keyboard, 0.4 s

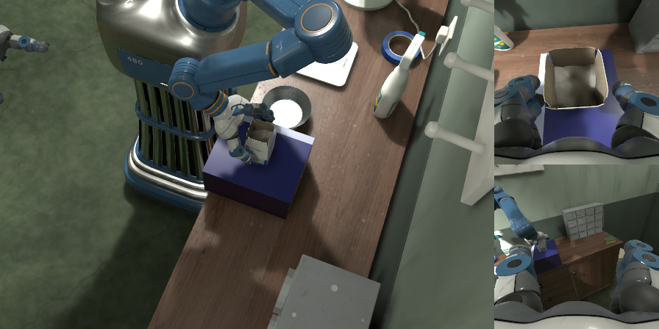R -459 933 641, 76 7 -65, -65 20 -73, 115, tips 0 -72 116, 15 70 117, -15 70 117. L 44 1109 584, 69 66 -28, -37 0 -93, 91, tips 0 58 116, 15 -56 118, -15 -56 117. Camera 2117, 2 91 42, 100 -2 0

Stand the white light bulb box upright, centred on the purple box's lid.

L> a22 r68 w9
